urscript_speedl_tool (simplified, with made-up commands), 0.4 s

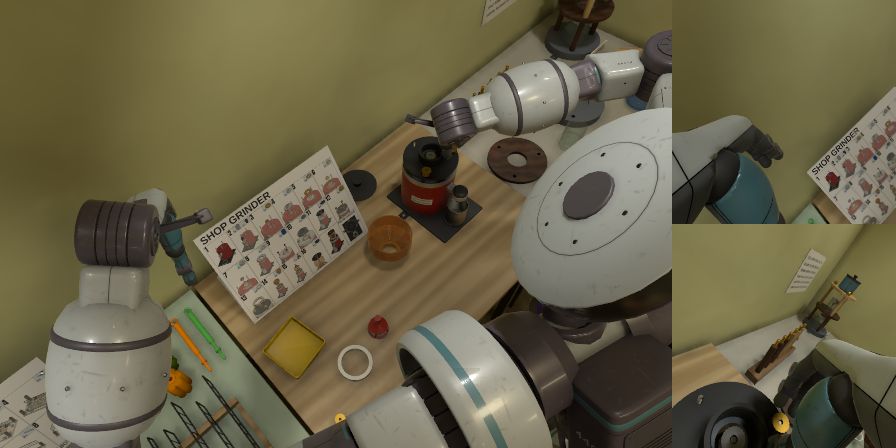R 228 987 848, 1 100 4, 50 -4 86, 33, tips 23 30 153, 34 84 155, 9 83 155. L -342 698 411, 0 100 0, 45 0 -89, 119, tips 21 14 152, 30 -130 154, 6 -130 154. Base. Camera 1208, -7 85 53, 100 9 0

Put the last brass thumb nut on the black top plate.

right: speedl(in_tool([0.022, -0.147, -0.061, 0.01, 0.01, -0.39]), a=5)
right: rq_move(182)
right: set_thumb([-0.004, 0.005, 0.000])
right: set_index([0.000, 0.000, 0.000])
right: set_middle([0.000, 0.003, 0.000])
left: speedl(in_tool([0.000, 0.000, 0.000, 0.00, 0.00, 0.00]), a=5)
left: rq_move(0)
left: set_thumb([0.000, 0.000, 0.000])
left: set_index([0.000, 0.000, 0.000])
left: set_middle([0.000, 0.000, 0.000])
set_base([0.000, 0.000, 0.000])
